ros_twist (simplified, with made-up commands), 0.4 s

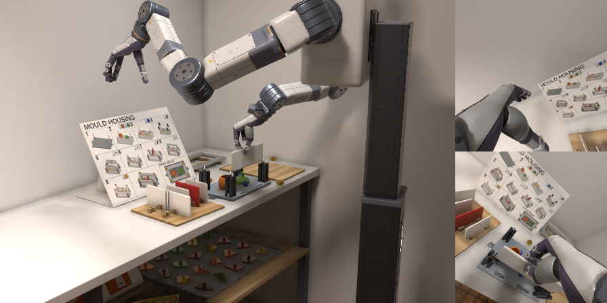R 386 -175 158, 0 0 -100, 97 -24 0, 0, tips 16 41 124, 24 55 125, 7 55 125, -10 43 56, -22 42 51. L 670 100 427, 0 0 -100, -100 5 0, 96, tips 15 12 123, 21 -106 124, 4 -106 125, -13 -107 122, -28 -104 102. Base. Camera -284 1721 666, 35 -90 -25, -93 -36 0

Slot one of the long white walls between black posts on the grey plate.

right_twist: {linear: {x: 0.000, y: 0.000, z: -0.023}, angular: {x: -0.17, y: -0.03, z: -0.02}}
right_gripper: {position: 0.000}
right_thumb: {thumb_x: 0.000, thumb_y: 0.000, thumb_z: 0.000}
right_index: {index_x: 0.000, index_y: 0.000, index_z: 0.000}
right_middle: {middle_x: 0.000, middle_y: 0.000, middle_z: 0.000}
right_ring: {ring_x: 0.000, ring_y: 0.000, ring_z: 0.000}
right_little: {little_x: 0.000, little_y: 0.000, little_z: 0.000}
left_twist: {linear: {x: 0.000, y: 0.000, z: 0.000}, angular: {x: 0.00, y: 0.00, z: 0.00}}
left_gripper: {position: 0.096}
left_thumb: {thumb_x: 0.000, thumb_y: 0.000, thumb_z: 0.000}
left_index: {index_x: 0.000, index_y: 0.000, index_z: 0.000}
left_middle: {middle_x: 0.000, middle_y: 0.000, middle_z: 0.000}
left_ring: {ring_x: 0.000, ring_y: 0.000, ring_z: 0.000}
left_little: {little_x: 0.000, little_y: 0.000, little_z: 0.000}
cmd_vel: {linear: {x: 0.000, y: 0.000}, angular: {z: 0.000}}
